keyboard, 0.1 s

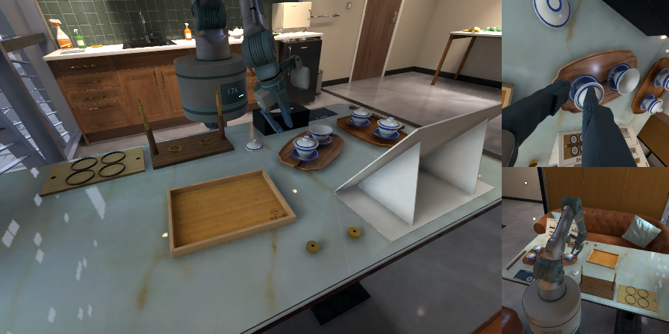R 109 314 706, 35 92 17, 83 -39 40, 25. Base. Camera 1187, -2 56 83, 100 3 0

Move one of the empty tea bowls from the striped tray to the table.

> d17 f6 w14 e2 l1
